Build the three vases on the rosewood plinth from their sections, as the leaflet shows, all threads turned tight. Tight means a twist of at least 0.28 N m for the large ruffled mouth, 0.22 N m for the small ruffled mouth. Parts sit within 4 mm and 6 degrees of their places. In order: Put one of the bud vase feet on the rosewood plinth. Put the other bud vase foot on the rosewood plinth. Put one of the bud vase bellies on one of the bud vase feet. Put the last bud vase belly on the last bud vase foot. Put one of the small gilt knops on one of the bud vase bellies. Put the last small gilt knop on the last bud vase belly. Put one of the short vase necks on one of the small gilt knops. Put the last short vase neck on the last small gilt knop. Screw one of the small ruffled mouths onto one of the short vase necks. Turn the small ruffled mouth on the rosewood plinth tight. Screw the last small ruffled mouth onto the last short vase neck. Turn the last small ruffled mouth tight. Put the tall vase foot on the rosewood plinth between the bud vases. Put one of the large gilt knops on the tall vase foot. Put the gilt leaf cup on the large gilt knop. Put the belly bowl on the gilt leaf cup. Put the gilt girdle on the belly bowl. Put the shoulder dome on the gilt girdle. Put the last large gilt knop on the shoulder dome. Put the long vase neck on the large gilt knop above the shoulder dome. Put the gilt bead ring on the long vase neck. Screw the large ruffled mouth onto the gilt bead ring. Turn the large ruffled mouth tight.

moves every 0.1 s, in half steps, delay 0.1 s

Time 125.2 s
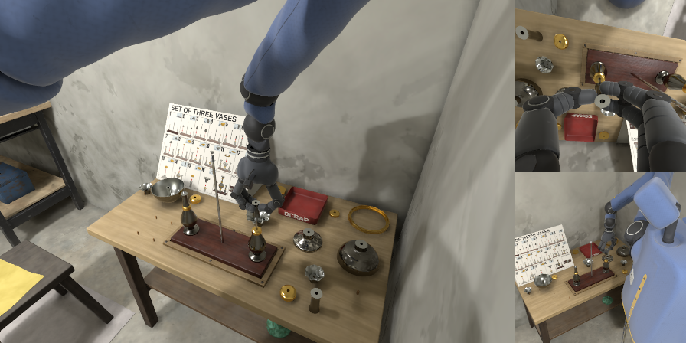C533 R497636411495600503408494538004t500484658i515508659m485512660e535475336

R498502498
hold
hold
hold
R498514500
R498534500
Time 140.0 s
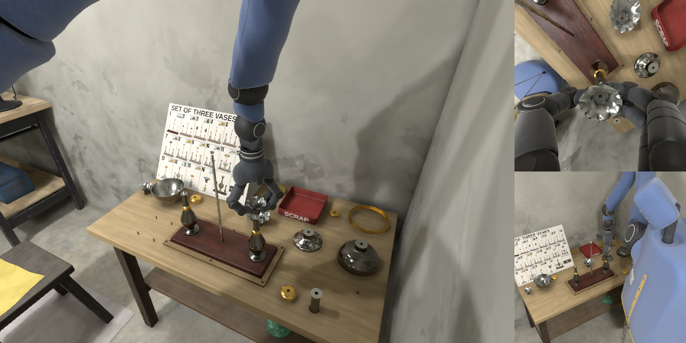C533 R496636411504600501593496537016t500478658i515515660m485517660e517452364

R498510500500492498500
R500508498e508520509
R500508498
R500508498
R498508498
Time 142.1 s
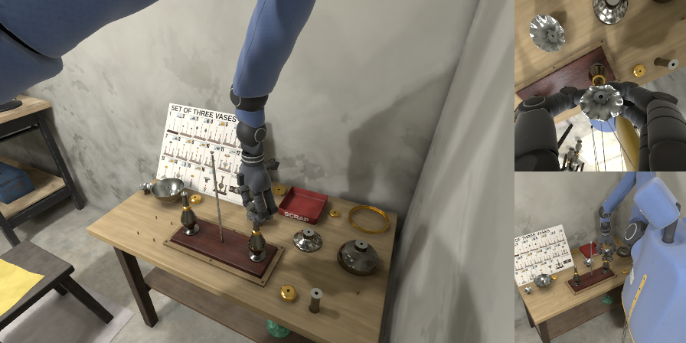C533 R496642412502600495554494416015t500478658i515516660m485517660e524464363

R496498503500602500500e515522485
R496498503500602500500
R496498503500602500500e516526480
R496498503500602500500
R496498503500600500500
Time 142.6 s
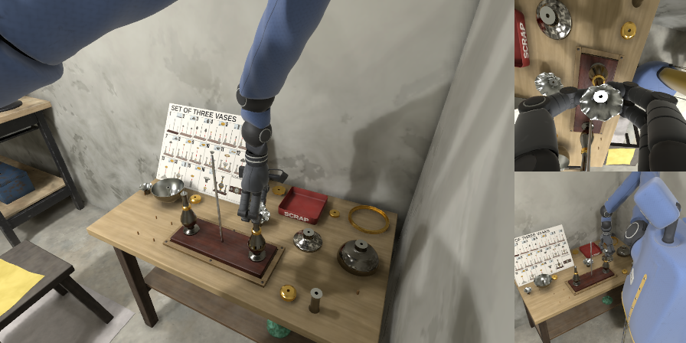C533 R496642412497600496457495410015t500478658i515516660m485517660e528468356

R498498500500600500500e514524479
R498498500500602500500
R498498500500602500500
R498498500500602500500e514524479
R498498500500602500500
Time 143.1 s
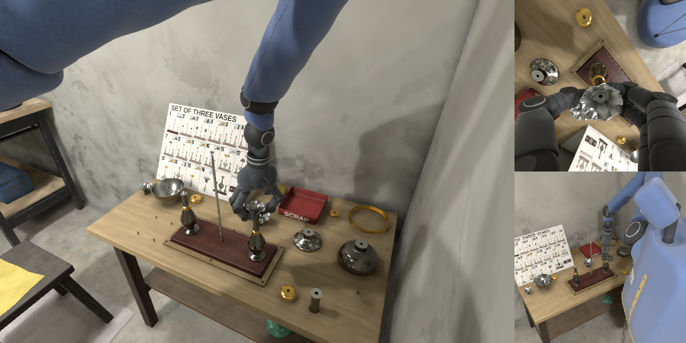C533 R496642412495600500405495471015t500478658i515516660m485516660e532471349

R500498500500602500500e514524477
R500498500500602500500
R500498500500600500500e511526485
R500498500500598500500
R500498500500596500500e510524490
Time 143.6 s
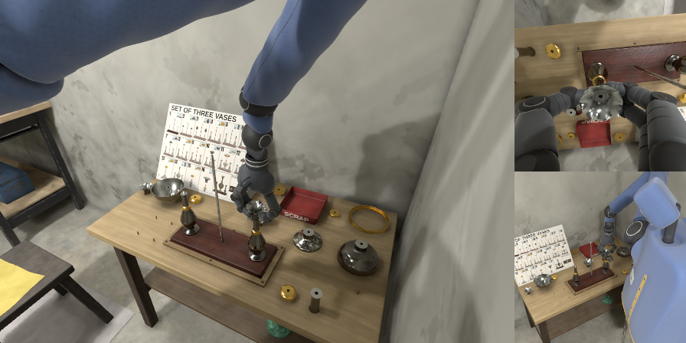C533 R496642412497600504425495565015t500478658i515515660m485516660e535476342

R500498498500596500500
R500498498500596500500
R500498498500596500500e507524496
R498498498500598500500
R498498498500596500500
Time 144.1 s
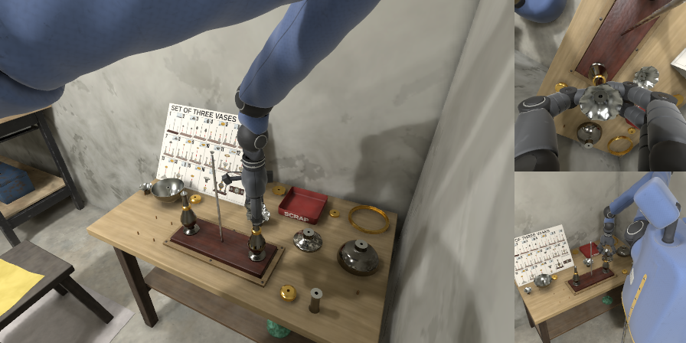C533 R496642412501600505503495600015t500478658i515515660m485516660e537481339

R498498498500592500500e504524509
R498498498500560500500
R499498496500524500500
hold
hold
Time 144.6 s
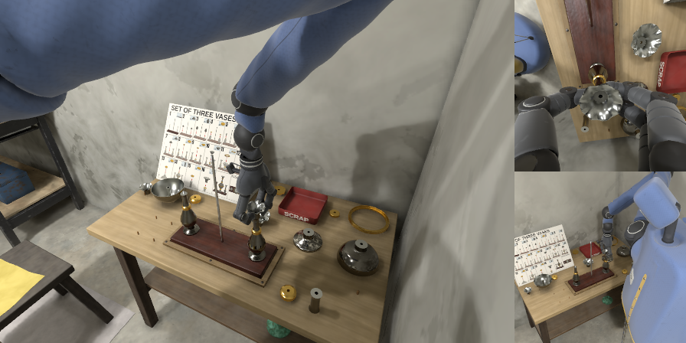C533 R496642412504600504561495579015t500478658i515515660m485516660e538484339

R498498498500496500500t500504498i500495497m500495497
R498498498500492500500t500502499i500498499m500498499
R497498496500486500500t500499500i500501500m500501500
R497498496500476500500t500498500i500502500m500502500
R500498498500448500500t500497500i500503500m500503500e498496502
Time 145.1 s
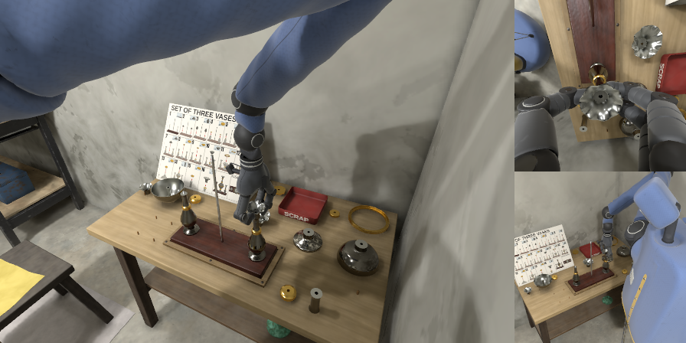C533 R496642412503600504557495582016t500478658i515516660m485517660e538484339

R498496498500420500500t500496500i500503500m500503500
R498496498500406500500t500499500e495488505
R498496498500406500500i500502500m500502500
R500498500500406500500i500502500m500503500e494488511
R500498498500406500500t500501500i500502500m500502500
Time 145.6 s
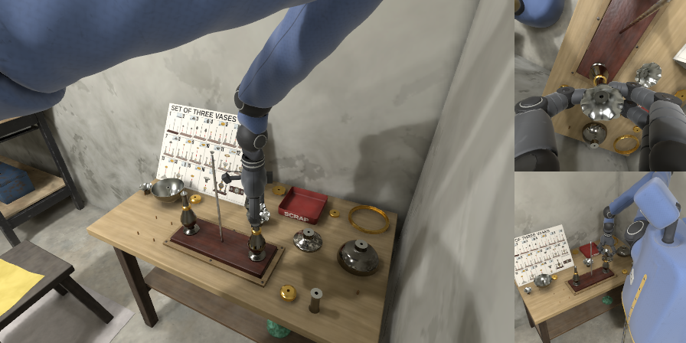C533 R496642412500600505492495600023t500475658i515520660m485521660e537480340

R500498498500404500500e493488516
R500496498500402500500t500501500
R500496500500402500500e492490520
R500498498500402498500
R498498500500400498500
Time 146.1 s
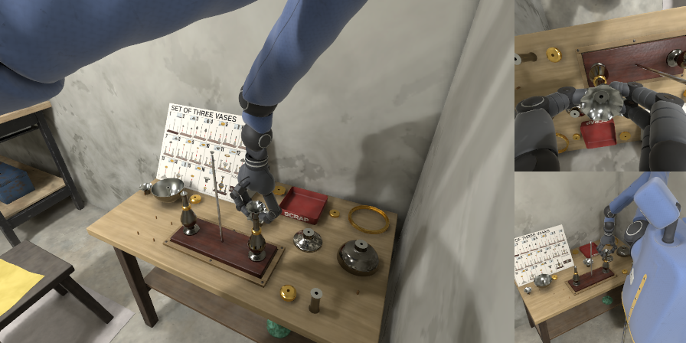C533 R496642412497600503418496557024t500476658i515522660m485522660e534475343

R498496500500400500500e488490531
R498498500500402500500
R498498500500400500500e490496531
R498498500500400498500
R500496500502402500500
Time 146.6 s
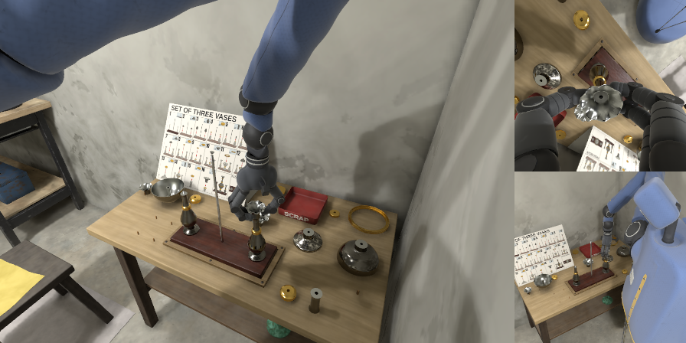C533 R496642412496600499405496469024t500476658i515522660m485522660e531471350

R498496500502402500500e487490527
R498496498500400500500
R498498498500400498500e490494529
R498498500502400500500
R496498501502400500500
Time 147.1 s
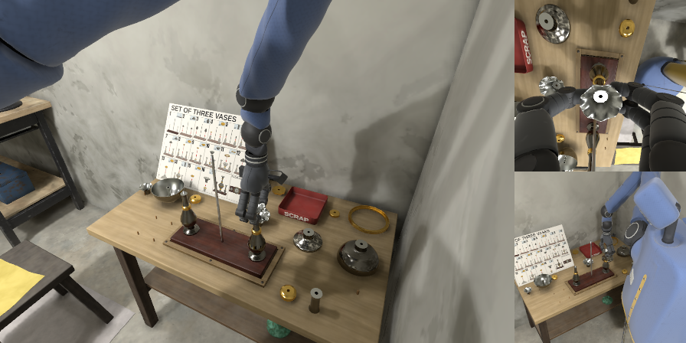C533 R497642412498600497467497406024t500476659i515522660m485522660e528467356

R496496499502400500500e487490525
R496496499500400500500
R498498498500400500500e490494520
R498498498502402500500
R498496498502400502500
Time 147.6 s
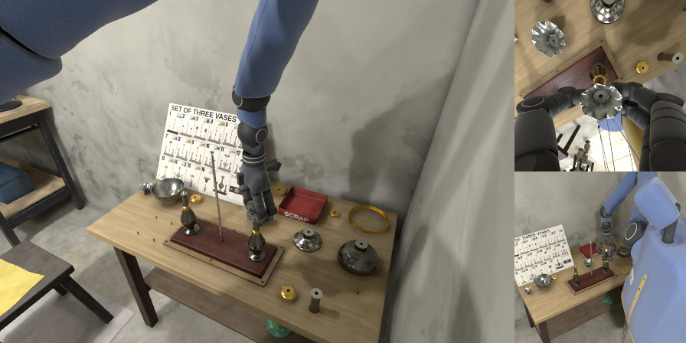C533 R496642412501600497547497412024t500476659i515522660m485522660e524463362

R500496498500400500500e490492518
R497498496500400500500
R495498497500402502500
R497496496500402502500e489492517
R497496496500406502500
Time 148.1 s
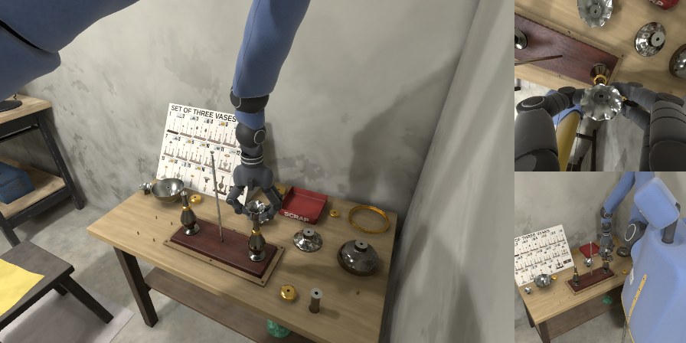C533 R496642412502600499600498493024t500476659i515522660m485522660e521459366

R499498496500438500500
R500498498500474500500
hold
hold
hold
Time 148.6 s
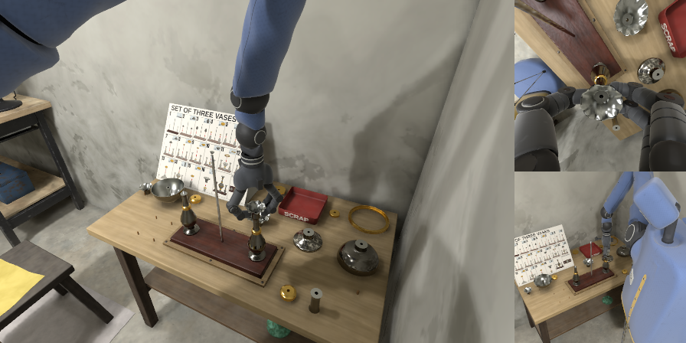C533 R496642412501600500592499539024t500476659i515522660m485522660e519458368

hold
hold
R499496496
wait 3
Rt500505500i500494500m500494500
R500498498500502500500
Rt500499500
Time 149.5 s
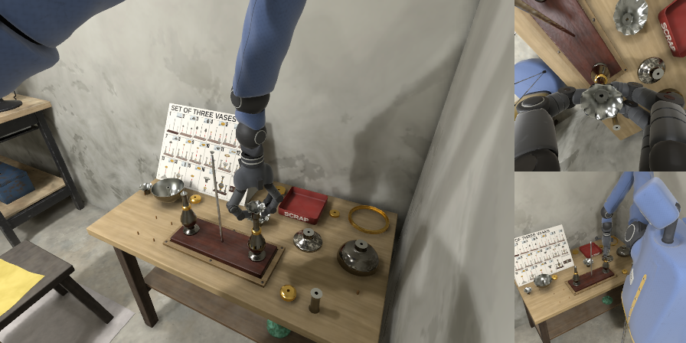C533 R496642412501600500592499539022t500477659i515521660m485522660e519457368

R500498498502504500500t500500499i500499499m500499499
R498498498502506500500t500503498i500497498m500498498
R498498498500510500500t500507497i500496497m500496497
R498496498500516500500t500508496i500495497m500495497
R498496498500526500500i500494498m500494498
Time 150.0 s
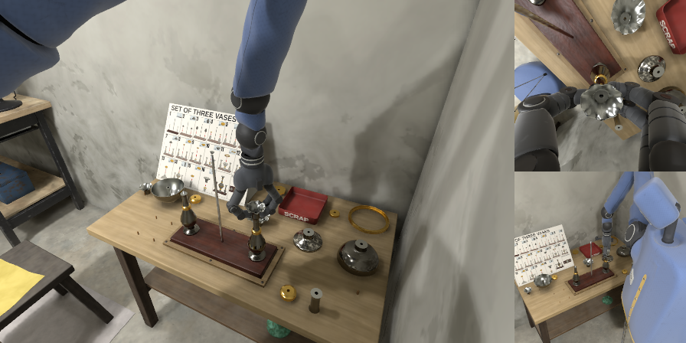C533 R496642412501600500594499534017t500478658i515518660m485518660e519458367

R500496500500554500500t500507497e511516494
R500496500500582500500i500494498
R500496500500596500500
R500496502500598500500e516522489
R500496502500600500500
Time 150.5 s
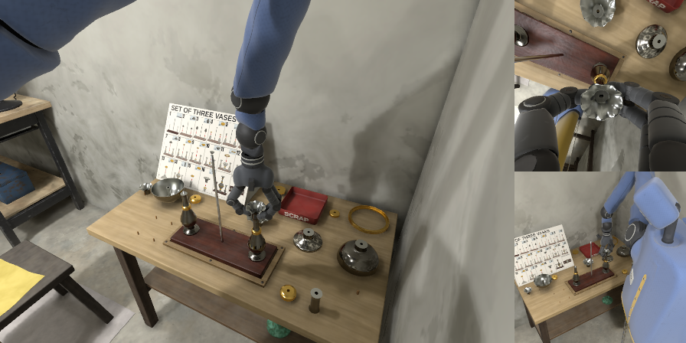C533 R496642412501600499599499488016t500479658i515517660m485517660e521460365

R500496500500598500500
R502496500500600500500e515520485
R502496500500600500500
R502496500500600500500
R502496500500598500500e514522487
